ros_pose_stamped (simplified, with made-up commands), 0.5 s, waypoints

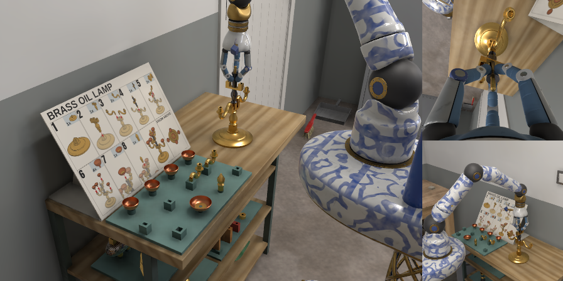R 556 -121 222, 2 0 -100, 100 -2 2, 9, tips 0 -12 146, 10 6 146, -12 7 146. Base. Camera -131 945 712, 51 -70 -49, -80 -59 1
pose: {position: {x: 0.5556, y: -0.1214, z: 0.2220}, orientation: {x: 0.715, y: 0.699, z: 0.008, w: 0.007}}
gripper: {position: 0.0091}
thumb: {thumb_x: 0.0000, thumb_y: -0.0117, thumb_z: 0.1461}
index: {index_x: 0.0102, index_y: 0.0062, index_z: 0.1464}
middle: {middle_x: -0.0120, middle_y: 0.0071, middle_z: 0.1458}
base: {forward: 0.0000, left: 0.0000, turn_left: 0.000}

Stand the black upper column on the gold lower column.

pose: {position: {x: 0.5555, y: -0.1213, z: 0.2218}, orientation: {x: 0.718, y: 0.696, z: 0.008, w: 0.007}}
gripper: {position: 0.0121}
thumb: {thumb_x: 0.0000, thumb_y: -0.0128, thumb_z: 0.1461}
index: {index_x: 0.0114, index_y: 0.0067, index_z: 0.1465}
middle: {middle_x: -0.0130, middle_y: 0.0077, middle_z: 0.1458}
base: {forward: 0.0001, left: 0.0000, turn_left: 0.000}
